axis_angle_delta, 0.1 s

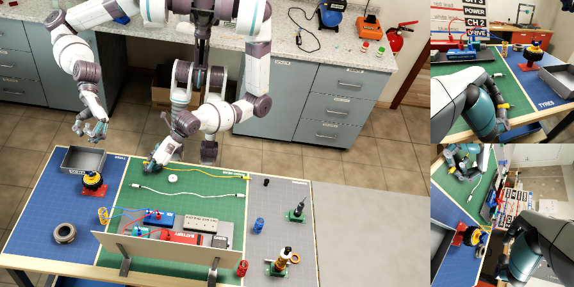R 571 -356 208, 73 -35 -58, 43 90 0, 12, tips 24 35 133, 26 81 135, 9 54 93. L 489 -147 -1, -1 -58 -82, -100 2 0, 1, tips 25 -41 133, 28 -69 135, 9 -54 87. Base. Camera 1475 116 1293, -67 0 -74, -10 99 10

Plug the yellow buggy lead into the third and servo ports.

right position: 0.0 0.0 0.0; gripper: 1.2; thumb: 0.1 0.0 0.0; index: 0.0 0.0 0.0; middle: 0.0 0.0 0.0
left position: 0.1 0.0 -0.1; rotation: 0.86 -0.42 0.29 0.1; gripper: 0.0; thumb: -0.1 -0.4 -0.1; index: 0.1 0.2 -0.1; middle: 0.0 0.0 -0.4
